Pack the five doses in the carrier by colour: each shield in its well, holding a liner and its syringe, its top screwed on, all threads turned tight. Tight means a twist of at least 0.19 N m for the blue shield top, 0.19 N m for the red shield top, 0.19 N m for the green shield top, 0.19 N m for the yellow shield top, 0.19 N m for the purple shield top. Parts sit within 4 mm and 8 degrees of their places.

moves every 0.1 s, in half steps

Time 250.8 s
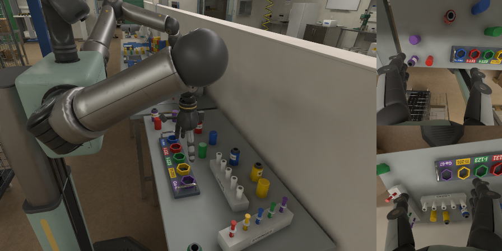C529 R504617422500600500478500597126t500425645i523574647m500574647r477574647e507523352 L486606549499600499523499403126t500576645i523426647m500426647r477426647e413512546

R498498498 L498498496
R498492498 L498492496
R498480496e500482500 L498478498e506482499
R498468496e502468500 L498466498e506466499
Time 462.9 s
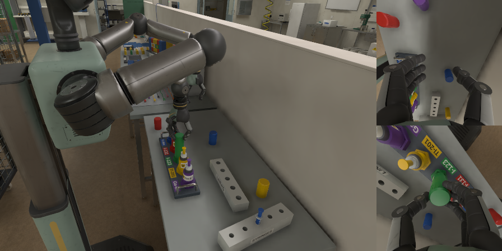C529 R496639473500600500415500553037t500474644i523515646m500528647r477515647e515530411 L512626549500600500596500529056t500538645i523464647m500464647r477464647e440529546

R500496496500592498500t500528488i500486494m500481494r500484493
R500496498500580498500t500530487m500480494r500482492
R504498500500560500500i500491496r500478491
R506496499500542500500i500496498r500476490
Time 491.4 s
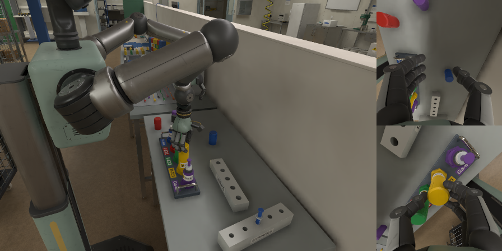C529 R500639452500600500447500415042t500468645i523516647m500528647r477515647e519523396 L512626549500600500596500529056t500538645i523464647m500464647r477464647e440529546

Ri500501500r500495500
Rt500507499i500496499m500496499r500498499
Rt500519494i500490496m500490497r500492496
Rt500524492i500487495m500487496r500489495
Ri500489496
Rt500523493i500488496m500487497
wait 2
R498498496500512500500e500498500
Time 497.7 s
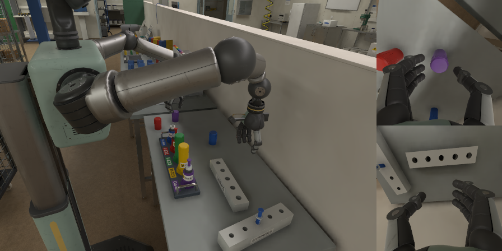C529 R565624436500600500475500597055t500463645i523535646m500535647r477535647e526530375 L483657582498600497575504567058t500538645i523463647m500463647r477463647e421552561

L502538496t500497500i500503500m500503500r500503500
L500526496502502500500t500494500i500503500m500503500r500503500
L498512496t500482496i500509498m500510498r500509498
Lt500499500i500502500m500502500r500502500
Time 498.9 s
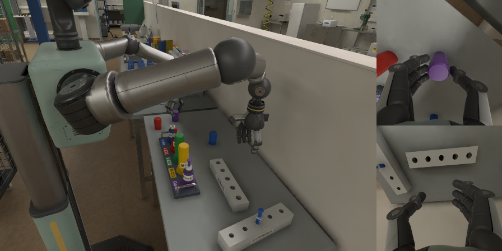C529 R565624436500600500475500597055t500463645i523535646m500535647r477535647e526530375 L483664582497600498575503566041t500529645i523473647m500471647r477473647e422556560

Lt500495500i500505500m500499500r500505500
Lt500500499i500505500r500505500
Lt500501500i500505500r500505500
Li500505500r500505500
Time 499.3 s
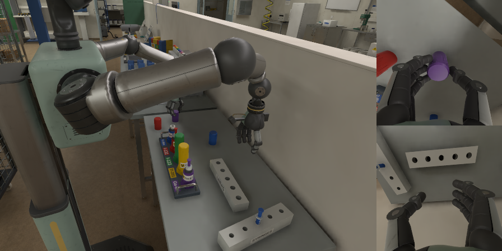C529 R565624436500600500475500597055t500463645i523535646m500535647r477535647e526530375 L483664582498600498575503566042t500529645i523479647m500469647r477479647e423556560

Li500505500r500505500
Li500505500r500505500
Li500505500r500505500
Li500506500r500501500
Li500506500
Li500507499r500499500
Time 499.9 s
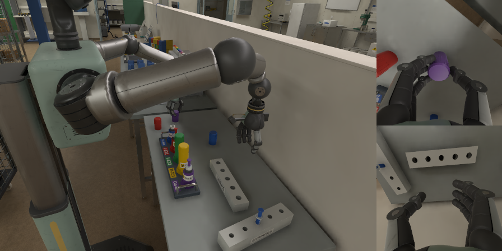C529 R565624436500600500475500597055t500463645i523535646m500535647r477535647e526530375 L483664582497600498575503566042t500529645i523484648m500470647r477482647e422556560

Li500508499
Li500509499
hold
Li500509499
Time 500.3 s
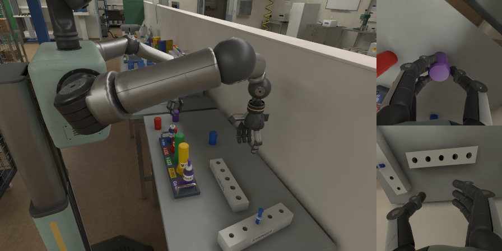C529 R565624436500600500475500597055t500463645i523535646m500535647r477535647e526530375 L483664582497600498575503566043t500530645i523488649m500470647r477482647e423556560

Lt500492498i500507497m500504499r500504499
Lt500480494i500512495m500510498r500510497
Lt500469488i500517492m500516496r500516494
Lt500474490i500514493m500511497r500513495
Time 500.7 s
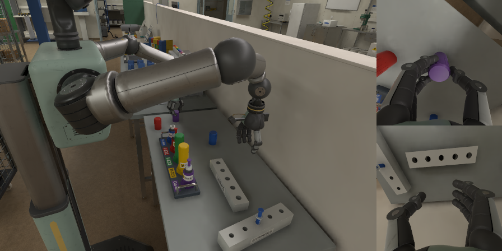C529 R565624436500600500475500597055t500463645i523535646m500535647r477535647e526530375 L483664582498600498575503566037t500528645i523490648m500473646r477484647e423556560

Lt500477492i500513494m500509498r500511496
Lm500510498
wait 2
L498482496
L498464496
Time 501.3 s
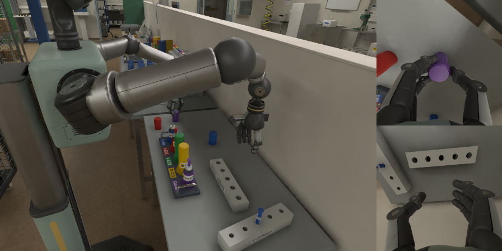C529 R565624436500600500475500597055t500463645i523535646m500535647r477535647e526530375 L483664582497600498575504566037t500528645i523489648m500473646r477484647e422555560

L499440494500498500500t500476491i500514494m500511497r500512495
L499424490t500473489i500515493m500513496r500514494
R498498494500500500500 L502420482500494500500t500470488i500517492m500515496r500516494
L503426468500488500500t500469486r500516493
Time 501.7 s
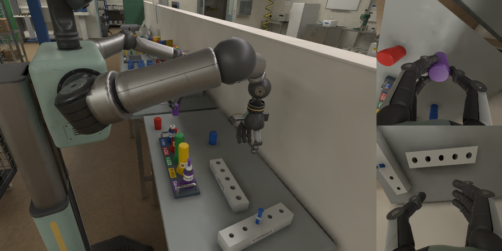C529 R565624436500600500475500597055t500463645i523535646m500535647r477535647e526530375 L483650580497600498573503568037t500527645i523490648m500473646r477484647e419549561

L507434445500478500500
L510442425502468500500e496476498
L512454407502462500500e507468493
R498498496 L515464394500458500500e517472491
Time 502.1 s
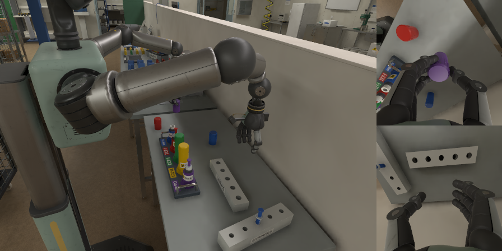C529 R565624436500600500475500597055t500463645i523535646m500535647r477535647e526530375 L485639566498600499557502582037t500527644i523489648m500472646r477484647e416543561

L517468388500454500500e523472488
L515470390500452498500t500470487i500518491m500516495r500517493e525476488
L515470390500454498500e533472483
L515472392498454500500e542472478
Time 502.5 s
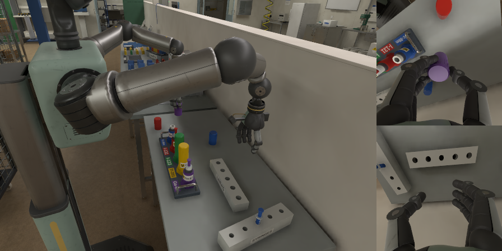C529 R565624436500600500475500597055t500463645i523535646m500535647r477535647e526530375 L489633543499600499526501596036t500527644i523489648m500473646r477484647e420538559

L515470390498452500500e548472474
L517470390500452500500e550466470
L515470390500454498500e553470465
L515470390498454498500e555476463
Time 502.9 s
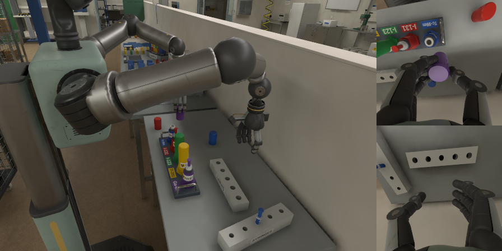C529 R565624436500600500475500597055t500463645i523535646m500535647r477535647e526530375 L493628519500600499492501600036t500527644i523489647m500473646r477484647e430531553

L515468392498454500500e558468455
L515470392500454500500e560466449
L515470392500454498500e558480451
L513470393498452498500e556486449
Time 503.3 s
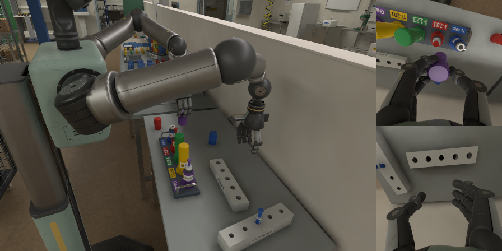C529 R565624435500600500475500597055t500463645i523535646m500535647r477535647e526530375 L496622496501600499459501591036t500527644i523489647m500473646r477484647e443525543

L513470395498452498500e553470437
L513472395498454498500e552470429
L515470392498454498500e554482429
L515470392498454500500e554492429
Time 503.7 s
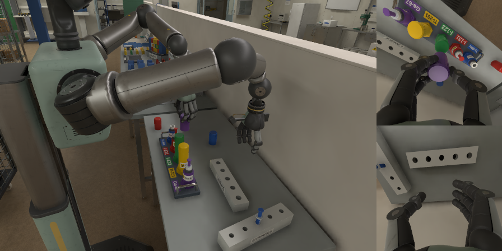C529 R565624435500600500475500597055t500463645i523535646m500535647r477535647e526530375 L500617473502600499430502572036t500527644i523489647m500473646r477484647e454519529

L515470392498454498500e547482420
L513472395498454498500e539474412
L513472395498454498500e535482413
L513474397498454498500e535496415
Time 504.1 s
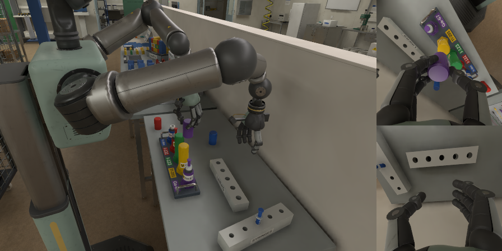C529 R565624435500600500475500597055t500463645i523535646m500535647r477535647e526530375 L503611450502600499410502544036t500527644i523489647m500473646r477484647e463515510

L511492411500460498500e534512427
L508510429498468498500e531520439
L504532453498478498500e527530460
L504546474498486498500e524534474
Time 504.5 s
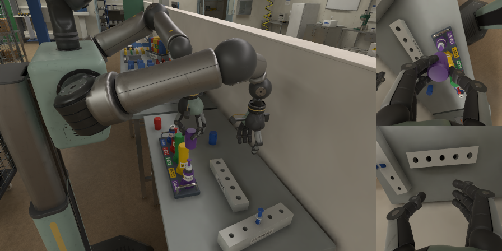C529 R565624435500600500475500597055t500463645i523535646m500535647r477535647e526530376 L506614433503600500402503521036t500527644i523489647m500473646r477484647e470519497

L499550488e519534484
L498544496500498500500e515530493
L496528502t500471488i500517492m500517495e510520497
L496512500e504510500
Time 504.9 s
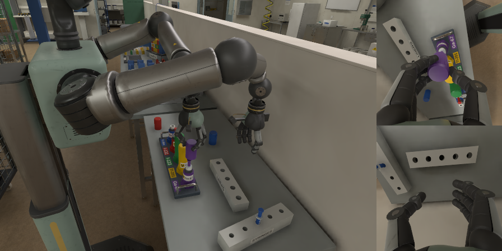C529 R565624435500600500475500597055t500463645i523535646m500535647r477535647e526529376 L506624432502600500402502517036t500527644i523489647m500473646r477484647e473525495

L496500500500500498500e500504500
Le500502502
L496494502
hold
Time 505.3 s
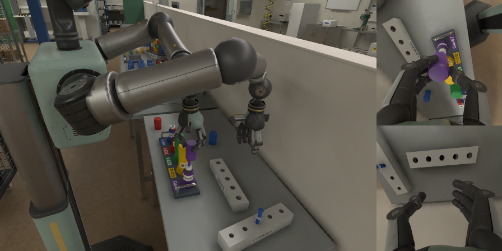C529 R565624435500600500475500597055t500463645i523535646m500535647r477535647e526530375 L506625432503600500402503517036t500527644i523489647m500473646r477484647e473525495

hold
hold
L496496502
L494496504
hold
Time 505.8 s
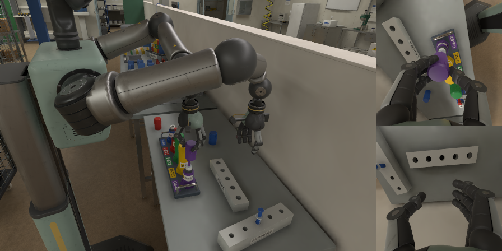C529 R565624435500600500475500597055t500463645i523535646m500535647r477535647e526530375 L506625432503600500402503518036t500527644i523489647m500473646r477484647e473526495

hold
hold
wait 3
L492502497502500498500
L487510493
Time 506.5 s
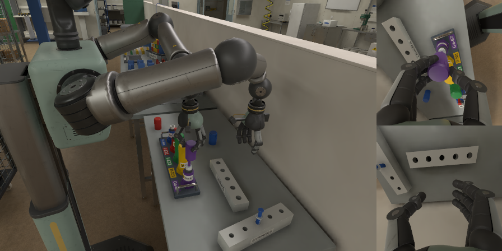C529 R565624435500600500475500597055t500463645i523535646m500535647r477535647e526530375 L506625432504600500402504517036t500527644i523489647m500473646r477484647e473526495

L485518491504500498500
L487526491504500496500
L490532495e509518487
L494534499e507520491
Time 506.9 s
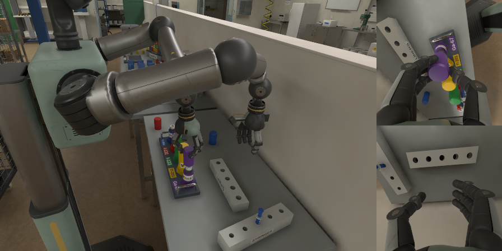C529 R565624435500600500475500597055t500463645i523535646m500535647r477535647e526530375 L503632430505600502402505518036t500527644i523489647m500473646r477484647e475529492

L498530502e506516496
L498522502
L496512502
R496498500 L496508500
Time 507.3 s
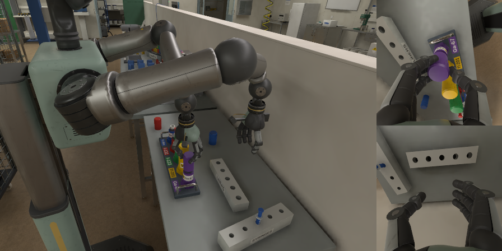C529 R565624435500600500475500597055t500463645i523535646m500535647r477535647e526530376 L504638430505600502402505518036t500527644i523489647m500473646r477484647e476532491

L496506500
L496504500
L496502500
Li500516493m500518494r500518492
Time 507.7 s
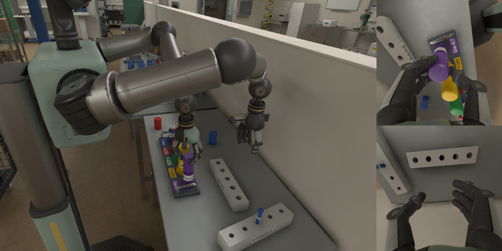C529 R565624435500600500475500597055t500463645i523535646m500535647r477535647e526530376 L503639430506600502402505517036t500527644i523490647m500473646r477484647e476533491

hold
hold
L496502500500514500500
L496502500500532500500
L496502502502556502500
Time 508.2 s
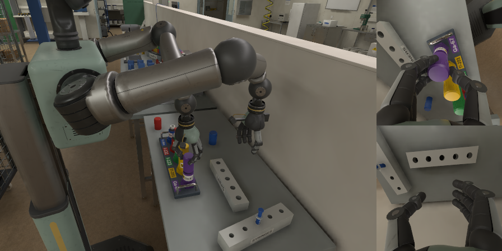C529 R565624435500600500475500597055t500463645i523535646m500535647r477535647e526530376 L503639430505600501404505528036t500527644i523490647m500473646r477484646e476532491

L494502502502578504500e496482496
L494502502502594504500
L494502502502604504500e493474489
L494500502502608504500
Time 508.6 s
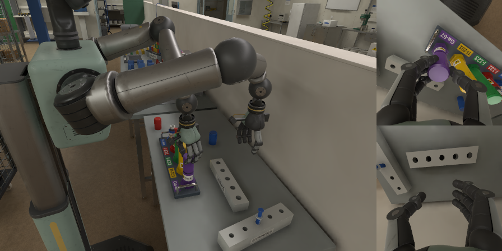C529 R565624435500600500475500597055t500463645i523535646m500535647r477535647e526530376 L503639431503600499441503581036t500527644i523490647m500473646r477484646e475527490

L496500502504610504500e492472477
L496500502504610504500
L496500504504608502500
L496500504504608502500e499496488
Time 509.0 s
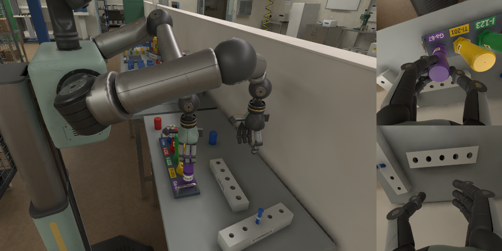C529 R565624435500600500475500597055t500463645i523535646m500535647r477535647e526530376 L503639431500600499518501598036t500527644i523490647m500473646r477484646e473522486

L498500504504608500500e504508496
L498500504502608500500e504510500
L500500504502610500500e501502494
L500500502502610500500e502502496
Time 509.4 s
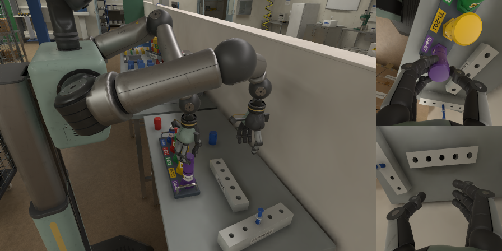C529 R565624435500600500475500597055t500463645i523535646m500535647r477535647e526530376 L504639431500600500584501555036t500527645i523490647m500473646r477485646e473522486

L500500500502608500500e501502494
L500498500502608498500e502504496
L500498500502610498500e502504500
L500498500502610498500
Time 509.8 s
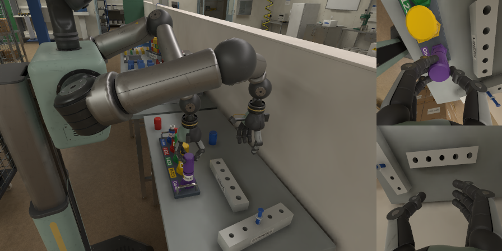C529 R565624435500600500475500597055t500463645i523535646m500535647r477535647e526530376 L504639431499600500598501478036t500527645i523490647m500473646r477485646e473522485

L500498498500610500500m500516495r500516494e502504496
L500498498500610500500e506516503
L500498496500608498500e502506502
L498498496500608498500e502504498
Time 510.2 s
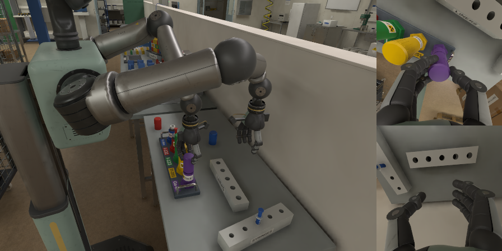C529 R565624435500600500475500597055t500463645i523535646m500535647r477535647e526530376 L504640431499600500551501414036t500527645i523490647m500473646r477484646e474523485

L498498496500608498500e502502496
L498498496500608500500e502502498
L496498496500610500500e502504500
L496498496500610500500e500500498
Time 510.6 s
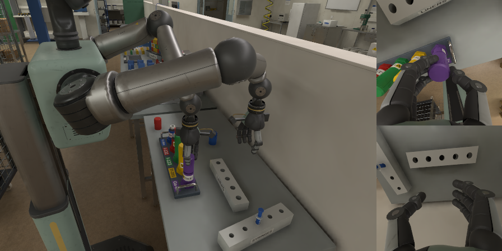C529 R565624435500600500475500597055t500463645i523535646m500535647r477535647e526530376 L504640431500600501473501404036t500527645i523490647m500473646r477484646e474523484

L494498497498608500500e500504502
L494498497498600500500
L494498497500588500500
L494498497500566500500
